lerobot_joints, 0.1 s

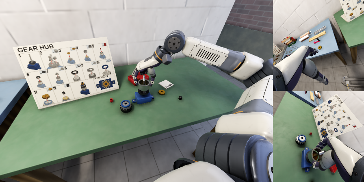R joints 127 86 -112 118 104 -65 -8, 454 -333 967, 0 0 -100, 77 64 0, 51, tips 15 13 124, 24 78 125, 7 79 125, -10 42 56, -22 42 51. L joints -49 83 96 110 93 -99 13, 376 499 1089, 0 0 -100, -100 0 0, 96, tips 15 12 123, 21 -106 124, 4 -106 125, -13 -107 122, -28 -104 102. Torso joints 570. Base. Head -36 41. Camera 119 -49 1290, 62 -44 -65, -58 -81 0
{"right_j1.pos": 126.9, "right_j2.pos": 85.7, "right_j3.pos": -111.5, "right_j4.pos": 117.8, "right_j5.pos": 104.3, "right_j6.pos": -65.5, "right_j7.pos": -7.6, "right_grip.pos": 53, "right_thumb_x.pos": 15.0, "right_thumb_y.pos": 13.2, "right_thumb_z.pos": 124.4, "right_index_x.pos": 24.0, "right_index_y.pos": 78.0, "right_index_z.pos": 125.3, "right_middle_x.pos": 6.6, "right_middle_y.pos": 79.4, "right_middle_z.pos": 125.0, "right_ring_x.pos": -9.8, "right_ring_y.pos": 42.2, "right_ring_z.pos": 55.8, "right_little_x.pos": -22.0, "right_little_y.pos": 41.6, "right_little_z.pos": 51.1, "left_j1.pos": -49.5, "left_j2.pos": 82.7, "left_j3.pos": 95.6, "left_j4.pos": 109.8, "left_j5.pos": 92.7, "left_j6.pos": -98.7, "left_j7.pos": 12.7, "left_grip.pos": 100, "left_thumb_x.pos": 15.0, "left_thumb_y.pos": 12.0, "left_thumb_z.pos": 123.1, "left_index_x.pos": 21.1, "left_index_y.pos": -105.7, "left_index_z.pos": 124.2, "left_middle_x.pos": 4.0, "left_middle_y.pos": -106.2, "left_middle_z.pos": 125.3, "left_ring_x.pos": -12.6, "left_ring_y.pos": -106.9, "left_ring_z.pos": 121.5, "left_little_x.pos": -28.2, "left_little_y.pos": -104.4, "left_little_z.pos": 102.2, "t1.pos": 570.2, "forward.pos": 0.0, "left.pos": 0.0, "turn_left.pos": 0.0, "pan.pos": -35.5, "tilt.pos": 40.7}

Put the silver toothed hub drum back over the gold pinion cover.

{"right_j1.pos": 126.6, "right_j2.pos": 85.7, "right_j3.pos": -111.6, "right_j4.pos": 117.9, "right_j5.pos": 104.1, "right_j6.pos": -65.2, "right_j7.pos": -7.7, "right_grip.pos": 38, "right_thumb_x.pos": 16.8, "right_thumb_y.pos": 36.1, "right_thumb_z.pos": 120.3, "right_index_x.pos": 22.6, "right_index_y.pos": 65.7, "right_index_z.pos": 123.4, "right_middle_x.pos": 6.3, "right_middle_y.pos": 68.0, "right_middle_z.pos": 122.2, "right_ring_x.pos": -10.0, "right_ring_y.pos": 42.1, "right_ring_z.pos": 56.0, "right_little_x.pos": -21.4, "right_little_y.pos": 41.2, "right_little_z.pos": 51.4, "left_j1.pos": -49.5, "left_j2.pos": 82.7, "left_j3.pos": 95.6, "left_j4.pos": 109.8, "left_j5.pos": 92.7, "left_j6.pos": -98.7, "left_j7.pos": 12.7, "left_grip.pos": 100, "left_thumb_x.pos": 15.0, "left_thumb_y.pos": 12.0, "left_thumb_z.pos": 123.1, "left_index_x.pos": 21.1, "left_index_y.pos": -105.7, "left_index_z.pos": 124.2, "left_middle_x.pos": 4.0, "left_middle_y.pos": -106.2, "left_middle_z.pos": 125.3, "left_ring_x.pos": -12.6, "left_ring_y.pos": -106.9, "left_ring_z.pos": 121.5, "left_little_x.pos": -28.2, "left_little_y.pos": -104.4, "left_little_z.pos": 102.2, "t1.pos": 570.2, "forward.pos": 0.0, "left.pos": 0.0, "turn_left.pos": 0.0, "pan.pos": -35.5, "tilt.pos": 40.7}
